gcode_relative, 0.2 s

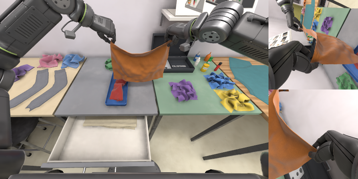R 573 -154 1078, 49 2 -87, 73 54 42, 0, tips 12 35 102, 15 45 104, 6 38 53, -9 36 47, -18 35 43. L 573 105 1087, 56 -2 -83, 3 100 0, 0, tips 12 -34 103, 15 -44 103, 5 -38 53, -8 -36 47, -18 -35 43. Base. Head 0 49. Camera 132 0 1268, 66 0 -75, 0 -100 0

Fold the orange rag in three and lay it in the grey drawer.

T1 G91 G1 X-0.3 Y0.9 Z-0.1 A-0.2 B0.1 C0.0 S0.0
T2 G91 G1 X-0.6 Y0.1 Z-0.5 A0.3 B0.1 C0.0 S0.0
